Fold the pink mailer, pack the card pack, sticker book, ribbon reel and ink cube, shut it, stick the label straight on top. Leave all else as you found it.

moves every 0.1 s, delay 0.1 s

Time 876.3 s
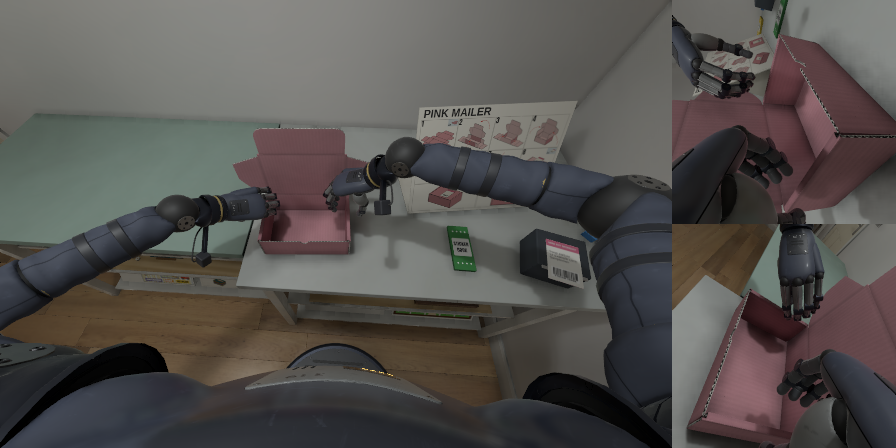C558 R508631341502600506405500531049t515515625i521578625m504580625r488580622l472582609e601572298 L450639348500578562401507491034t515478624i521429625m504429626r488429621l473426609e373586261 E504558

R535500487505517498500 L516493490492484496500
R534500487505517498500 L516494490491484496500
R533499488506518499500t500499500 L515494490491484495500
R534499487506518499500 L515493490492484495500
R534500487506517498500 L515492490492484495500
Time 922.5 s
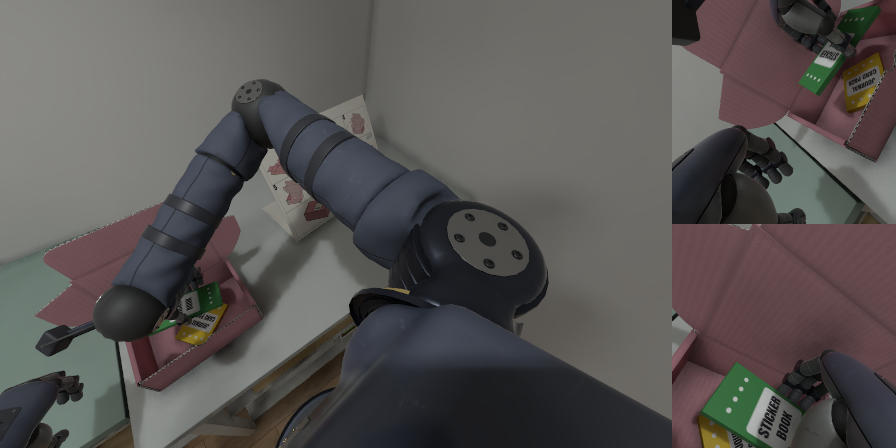C550 R421625302499600502454498589052t514509624i521576625m504576625r488576621l472571609e473546341 L396620256473596501526509404034t515478624i521429625m504429626r488429621l473426609e414614161 E445550

hold
R500520500
R500539501
R501544501e493527493
R500538500500500501500e495521495
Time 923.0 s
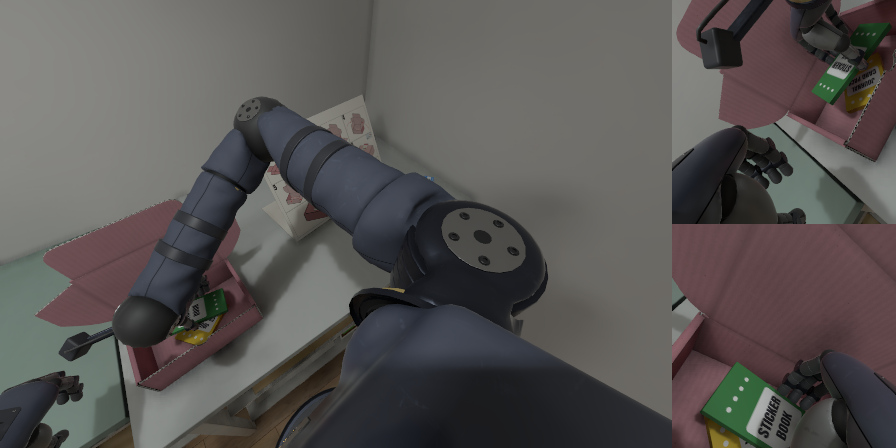C550 R421636302500600501454499589052t514509624i521576625m504576625r488576621l472571609e472552340 L396621256473596501526509404034t515478624i521429625m504429626r488429621l473426609e414614162 E445550

R501530499e496518495
R501522500t501521498i500489499m500494499r500498500
R500511501t500507500i500496500m500498500r500499500
Rt500499500i500501500m500501500r500501500l500501500
Rt500498500i500502500m500502500r500502500l500503500
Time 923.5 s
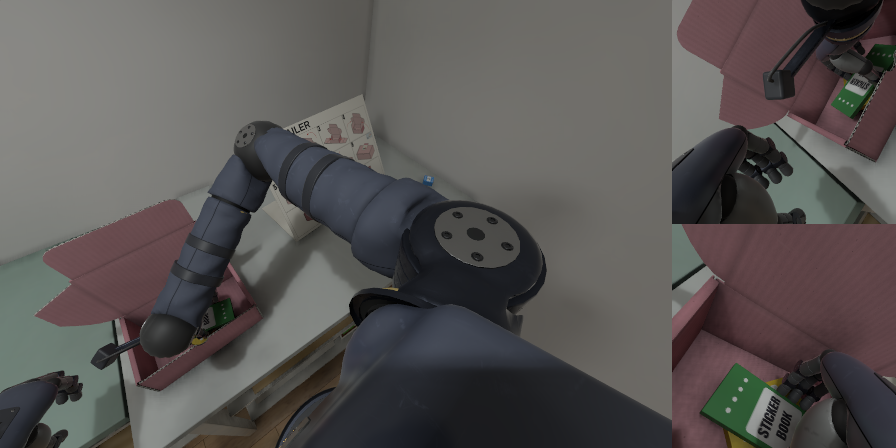C550 R421647302499600501454498589054t514508624i521576626m504577626r488576621l472571609e470560338 L396620256473596502526509404034t515478624i521429625m504429626r488429621l473426609e413614162 E445550

Rt500497500i500503500m500503500r500504500l500504500
Rt500496500i500504500m500504500r500505500l500505500
Rt501493500i500510500m500513500r500511500l500516500
Rt501493500m500514500l500513500
R501502499m501512499
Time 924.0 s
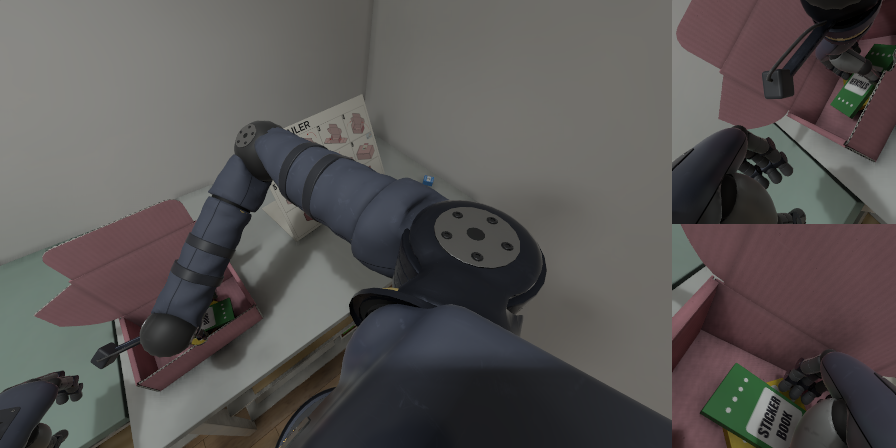C550 R421647302499600501454498589067t514503624i521585626m504586626r488586621l472586610e471560338 L396620256473596501526509404034t515478624i521429625m504429626r488429621l473426609e413614162 E445550

Rm501507499l500503499
Rt501503500m500499500l500503499
Rt501514500i500495500m500493500
Rt502525499i500489500m500490500
Rt502532497i500486499m500490499
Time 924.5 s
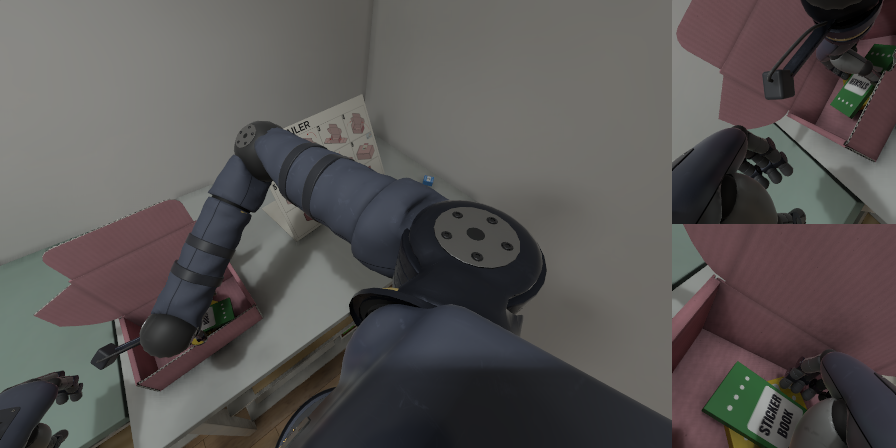C550 R421647302499600501454499589067t515505624i521585626m504589625r488589621l473591608e470560338 L396620256473596502526509404034t515478624i521429625m504429626r488429621l473426609e413614162 E445550

Rt500496500i500506500m500502501
Rt500489500i500508500m500505501
Rt500487500i500508500m500505501
Rt500489500i500502500m500501500
Rt500491499
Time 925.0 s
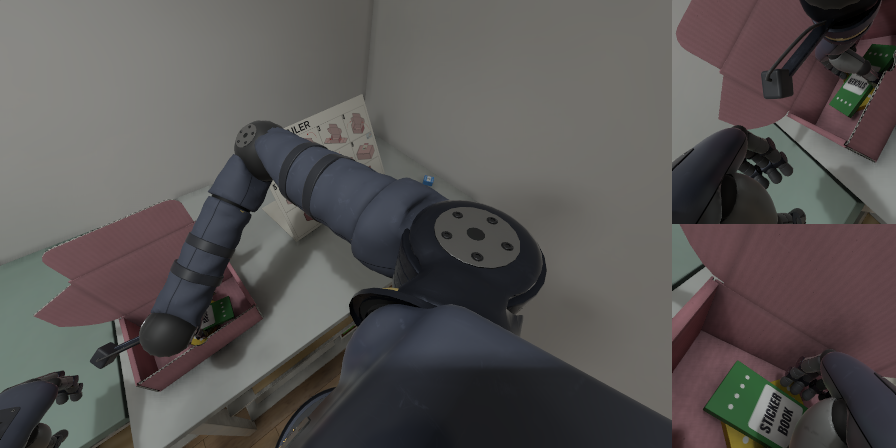C550 R421647302499600501454499589068t515506625i521591626m504589626r488589621l473591608e471560338 L396620256473596501526509404034t515478624i521429625m504429626r488429621l473426609e413614161 E445550

R502500499t500494499
R501486500
R500470500t500502500
R500457500t500505501e503472505
R501453500501499500500t500506501i500498500m500496500r500495500l500494501e505466505
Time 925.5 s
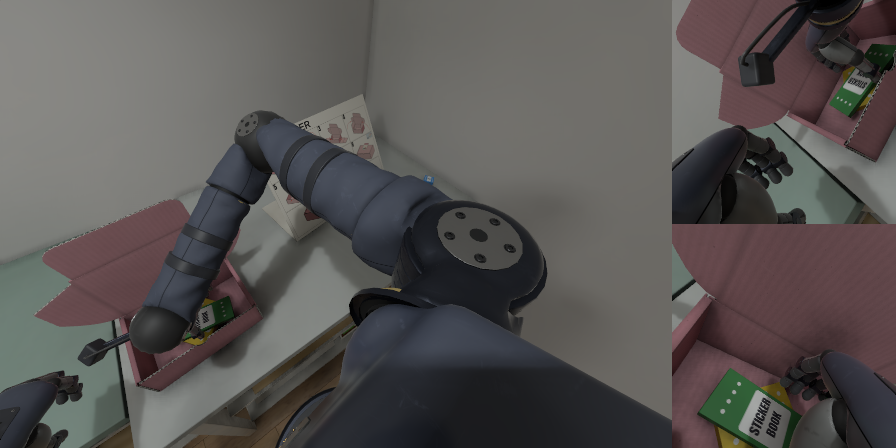C550 R421636302499600501454498589073t515502624i521590626m504589626r488589621l473591608e472553340 L396620256473596501526509404034t515478624i521429625m504429626r488429621l473426609e414614161 E445550

R504467502502493499500t500513501i500490500m500488500r500487500l500486501
R508486505503486498500t500511500m500488500r500487500l500487500
R509495507504483499500t500509500i500490500m500488500r500488500l500490500
R509496507504483499500t500509500i500488500m500494500r500496500l500496500
R509495506504483499500t500510500i500494500m500494500r500496500l500496500
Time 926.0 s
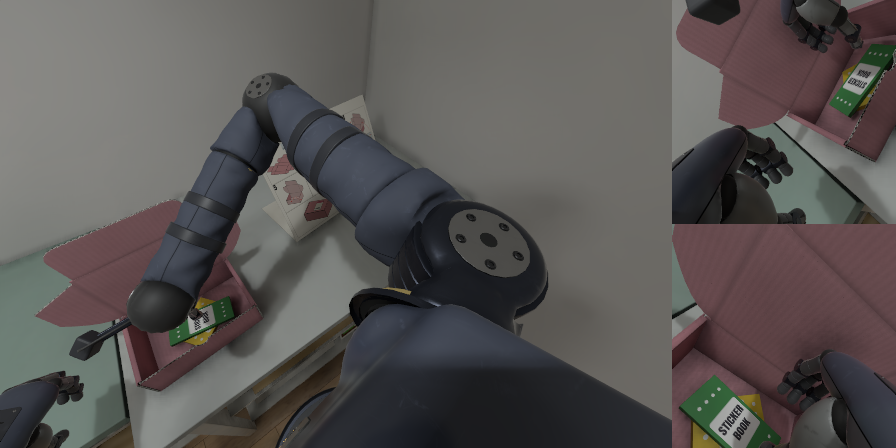C550 R424627304499600507437495577046t515515625i521578626m504574626r488573621l473575609e477545343 L396621256473596501526509404034t515478624i521429625m504429626r488429621l473426609e414614161 E445550

R510495506504483499500t500501500i500497500m500499500r500497500
R510495506504483499500t501507498i500493498m500495499e517487509
R509495506504483499500t500503500i500497500m500498500e516486507
R509495507504483499500t500510498i500495499m500497499e520488510
R510495507504483498500t501516497i500493499m500496499e524498512
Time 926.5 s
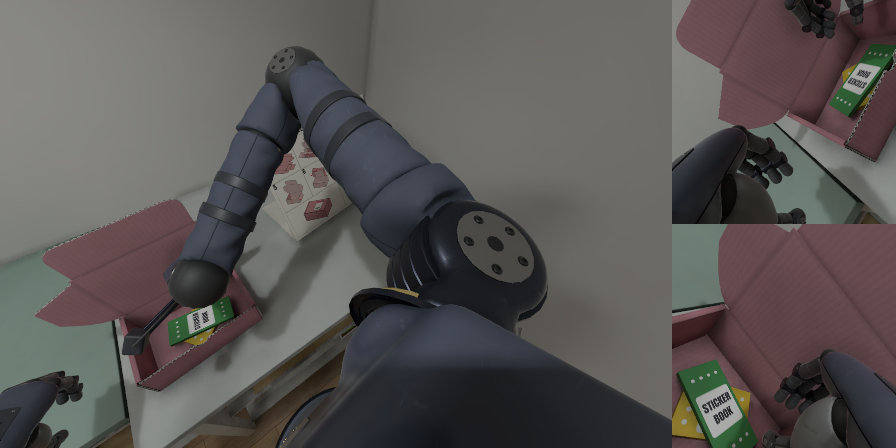C550 R430623308498599515414491549028t515526624i521568625m504569625r488570621l473572609e488537349 L396620256473596502526509404034t515478624i521429625m504429626r488429621l473426609e414614162 E445550

R510495507503484497500t500499500i500501500m500501500e528503514
R509495507503484497500e530503515
R509495507503483497500e531504513
R509495506503483498500e531502511
R509495506503483500500e532501510
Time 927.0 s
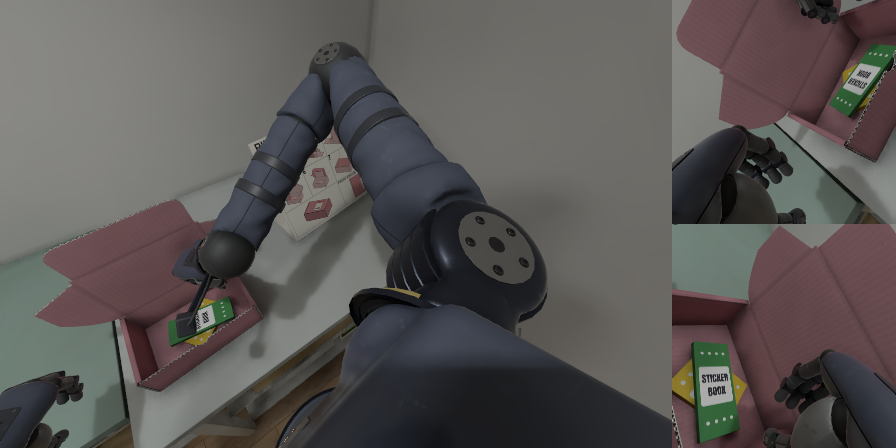C550 R434621312498598520403493522028t515526624i521569625m504569625r488570621l473572609e500539355 L396620256473596501526509404034t515478624i521429625m504429626r488429621l473426609e414613161 E445550

R510495506503483501500e533505508
R510495506504483501500e535509508
R510496506504485501500e533510506
R506497504503491501500e520506503
hold
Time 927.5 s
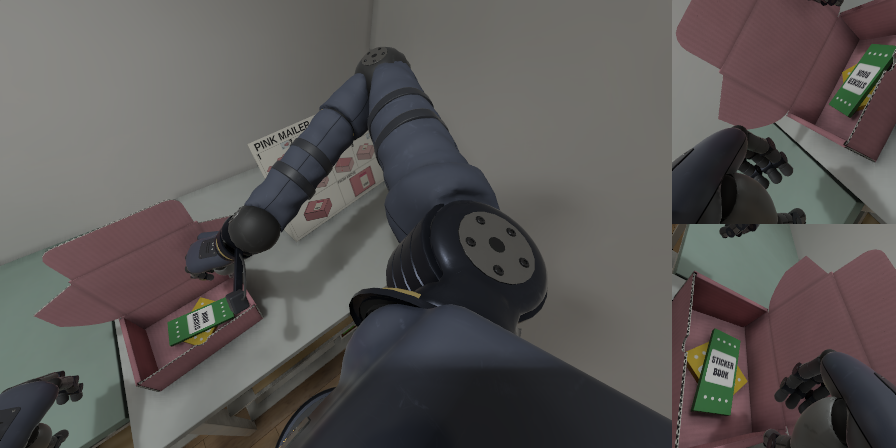C550 R439618315490596525401491492029t515525624i521569625m504569625r488570621l473572609e518542360 L396620256473596501526509404034t515478624i521429625m504429626r488429621l473426609e413614161 E445550

hold
hold
hold
B500500497
B500500492
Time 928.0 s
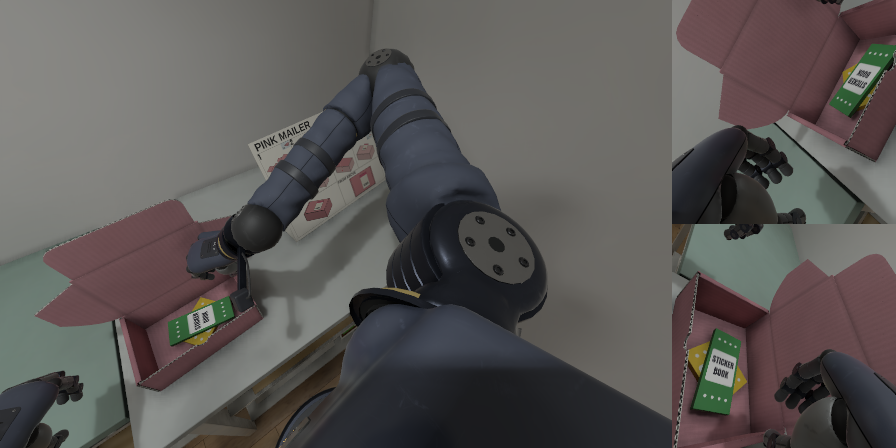C550 R439618315489596525401491491029t515525624i521569625m504569625r488570621l473572609e520542360 L396620256473596501526509404034t515478624i521429625m504429626r488429621l473426609e414614161 E445550

B500500486
B500500480
R501500501 B500500474
B500500469
L501500501 B500500464
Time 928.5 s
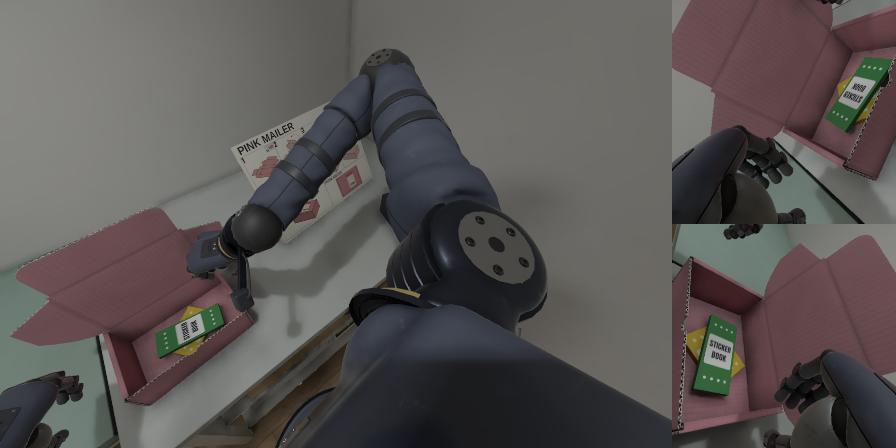C550 R439618315489596525401491491029t515525624i521569625m504569625r488570621l473572609e519542360 L396620256473596502526509404034t515478624i521429625m504429626r488429621l473426609e414614160 E445550

B500500459
B500500453
B500500449
B500500444
B500500440
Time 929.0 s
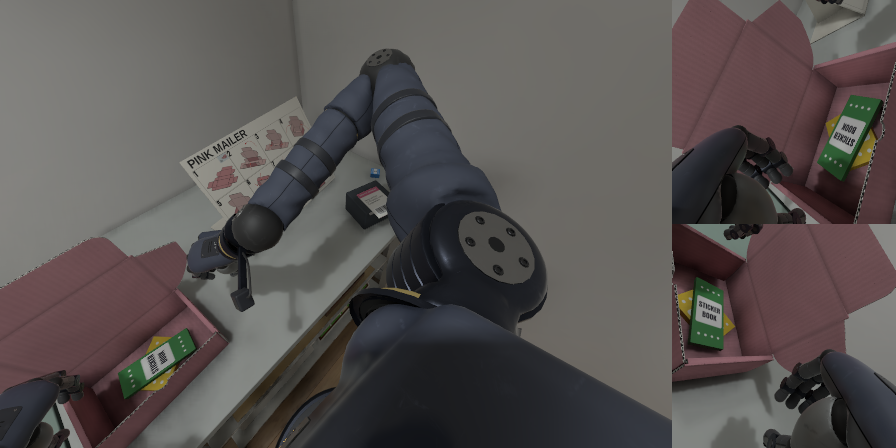C550 R439618315489596525401491491029t515525624i521569625m504569625r488570621l473572609e517542360 L397620256473596501526509404034t515478624i521429625m504429626r488429621l473426609e415614160 E445550

B500500436
R501500500 B499500433
B499500429
R501500500 B500500426
L500499501 B500500423
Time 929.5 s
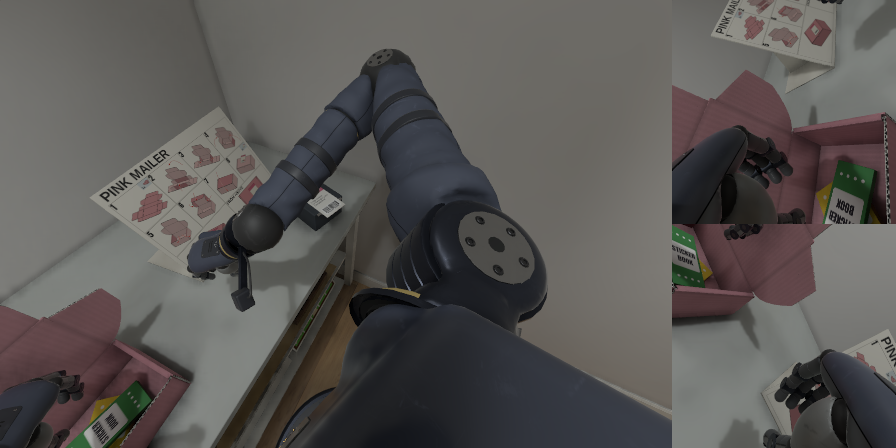C550 R440618315489596525401491491029t515525624i521569625m504569625r488570621l473572609e517542360 L397620256473596501526509404034t515478624i521429625m504429626r488429621l473426609e415614159 E445550

L500500501 B500500421
B500500419
B500500417
B500500416
B500500415
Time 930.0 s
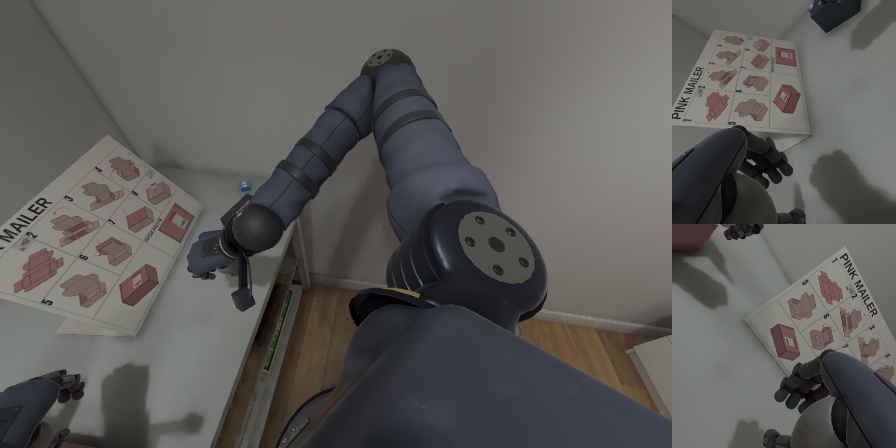C550 R440618315489596525401491491029t515525624i521569625m504569625r488570621l473572609e516542360 L397620256473596501526509404034t515478624i521429625m504429626r488429621l473426609e416614159 E445550

B499500415
B499500414
R501499500 B500500414
B500500415
B500500417
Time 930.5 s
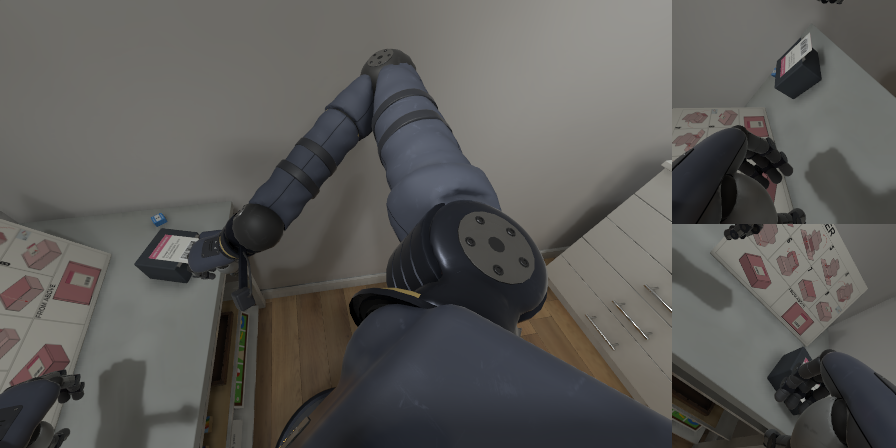C550 R440618315489596525401491491029t515525624i521569625m504569625r488570621l473572609e516542360 L397620256473596501526509404034t515478624i521429625m504429626r488429621l473426609e415614159 E445550

B500500418
B500500420
B500500422
B500500425
B499500428
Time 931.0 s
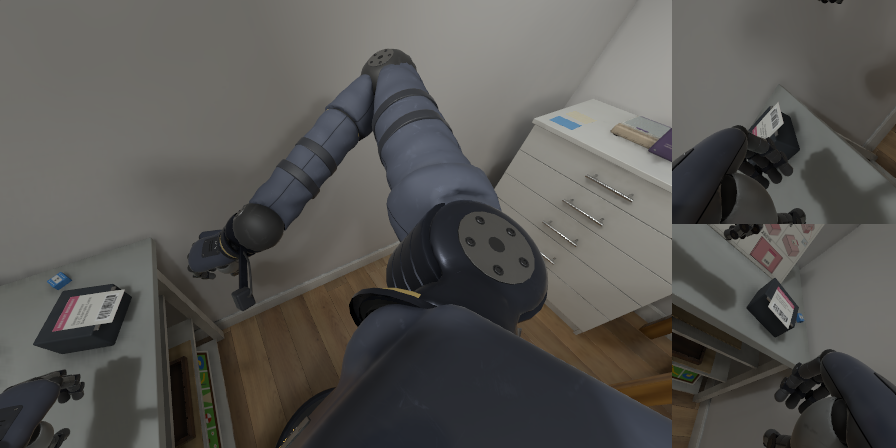C550 R440618315489596525401491491029t515525624i521569625m504569625r488570621l473572609e517542360 L397620256473596501526509404034t515478624i521429625m504429626r488429621l473426609e415614159 E445550

B499500431
R500500499 B500500434
B500500438
B500500443
B500500448
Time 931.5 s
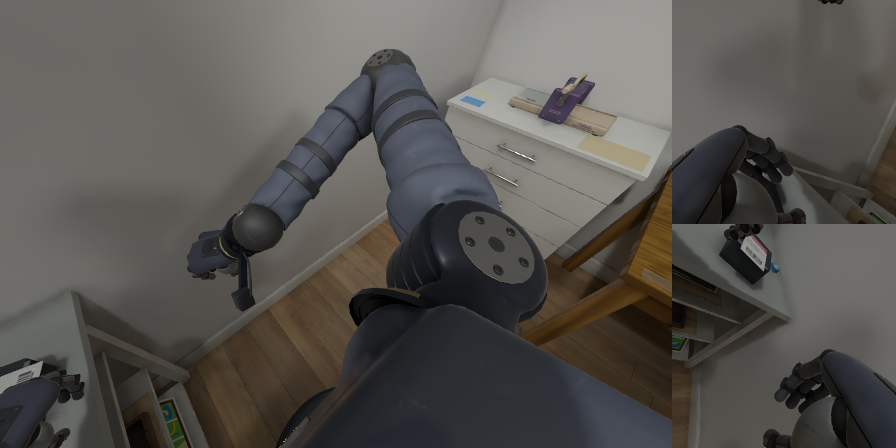C550 R440618315489596525401491491029t515525624i521569625m504569625r488570621l473572609e518542360 L397620256473596501526509404034t515478624i521429625m504429626r488429621l473426609e415614160 E445550

B500500452
L500500499 B500500457
B500500462
R499500499 B500500468
B500500473
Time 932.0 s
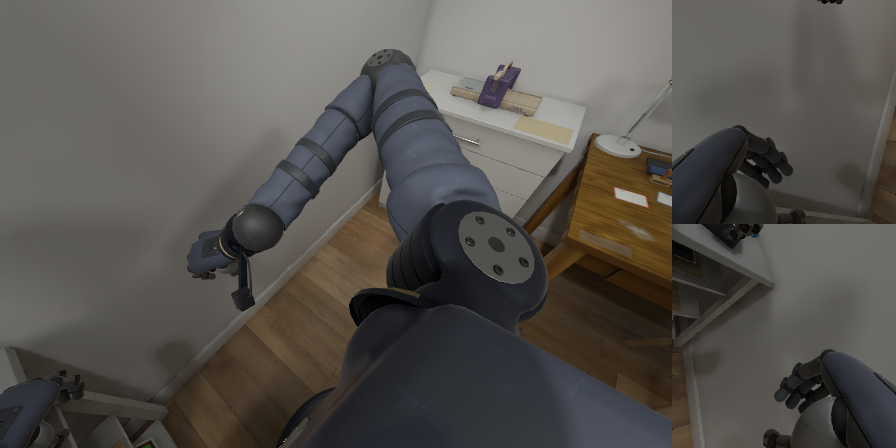C550 R439618315489596525401491491029t515525624i521569625m504569625r488570621l473572609e519542360 L397620256473596501526509404034t515478624i521429625m504429626r488429621l473426609e414614161 E445550

B500500478
B500500483
L499500499 B500500490
B500500496
L500500499 B496500501
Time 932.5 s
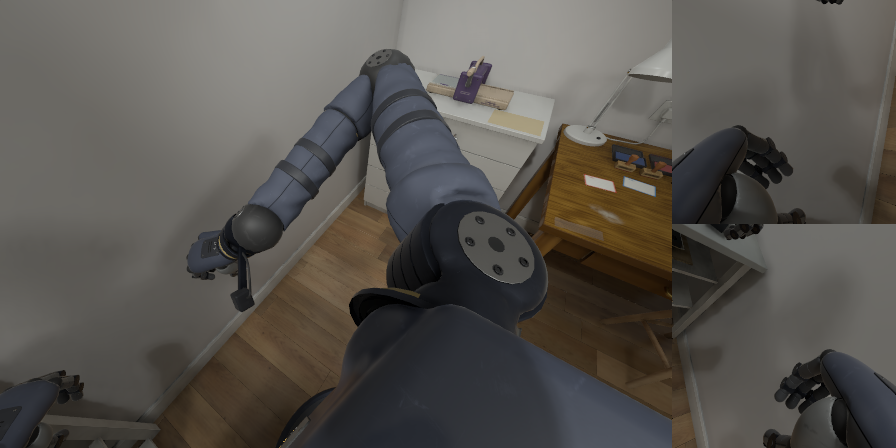C550 R439618315489596525401491491029t515525624i521569625m504569625r488570621l473572609e520542360 L396620256473596501526509404034t515478624i521429625m504429626r488429621l473426609e413614161 E445550

B487499507
R501499499 B476499514
B466499518
B457499521
R501498498 L501498498 B450498527
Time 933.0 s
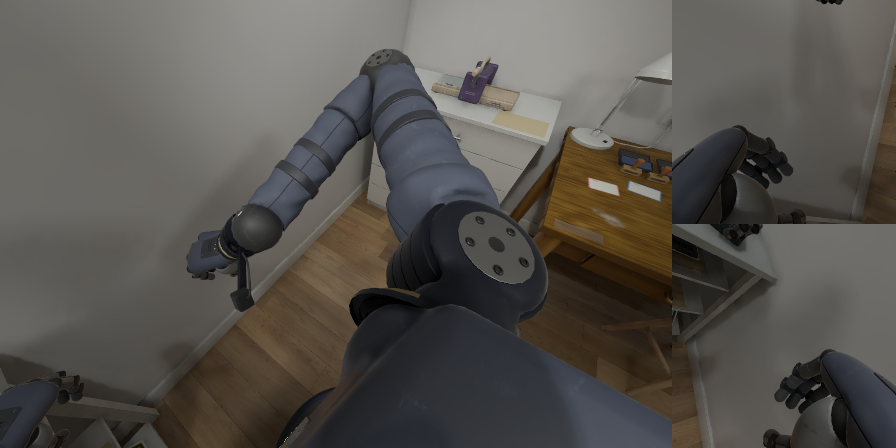C550 R439618315489596525401491491029t515525624i521569625m504569625r488570621l473572609e520542361 L397621256473596501526509404034t515478624i521429625m504429626r488429621l473426609e412614164 E445550

R500499499500499500500 B443498532
B438498534
B435498535
B433498537
L501500500 B433498537
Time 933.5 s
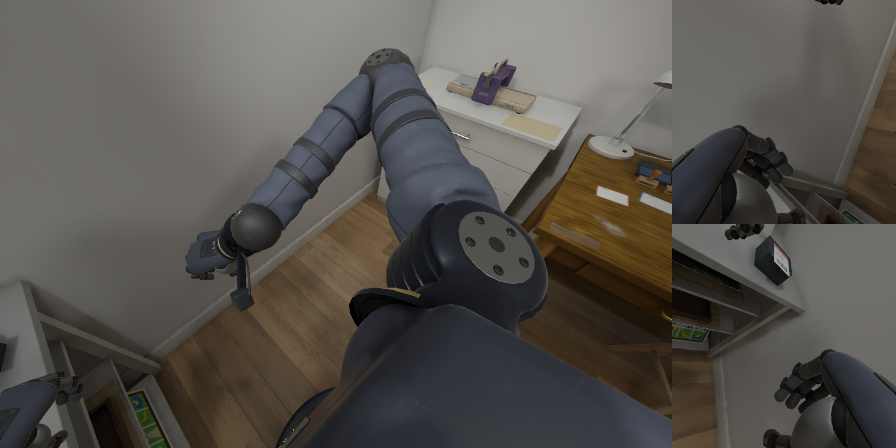C550 R439618315489596525401491490029t515525624i521569625m504569625r488570621l473572609e519542362 L396620256473596502526509404034t515478624i521429625m504429626r488429621l473426609e410613165 E445550

B436498537
B440498535
B445498531
B452498526
B460499521
